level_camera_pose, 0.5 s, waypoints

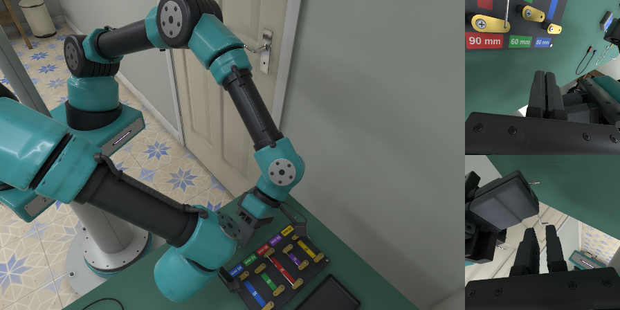R -19 571 333, 27 59 76, -65 70 -31, 13. L 31 593 317, -48 71 -51, -50 -70 -51, 1. Camera 657, 1 71 70, 100 -1 0
R495643333527559576435570469013 L508648329452571449450430449001

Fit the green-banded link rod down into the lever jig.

R473631313541571557450570448019 L519648314493596471425476438000
